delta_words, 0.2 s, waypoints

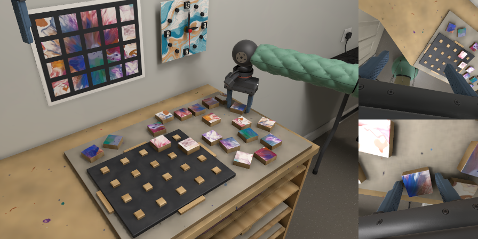R 225 578 940, 1 100 0, -87 1 49, 64. L -314 180 486, 0 100 0, 58 0 81, 110. Camera 611, 0 56 83, 100 -1 0

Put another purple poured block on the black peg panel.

R right 0 tipleft 1 close 23 L left 1 tipaway 0
